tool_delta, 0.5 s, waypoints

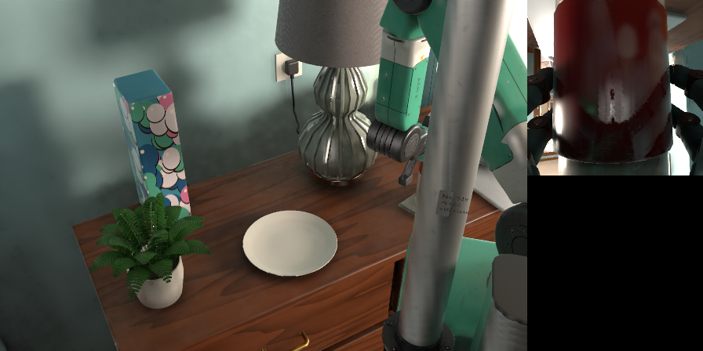R 348 688 1002, 57 52 63, -74 0 68, 84, tips 18 -52 148, 18 48 147, -18 47 148, -18 -51 147. Camera 854, -3 60 80, 100 4 0

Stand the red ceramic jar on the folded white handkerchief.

R502500500500500500509t500494499i500506500m500507500r500494500
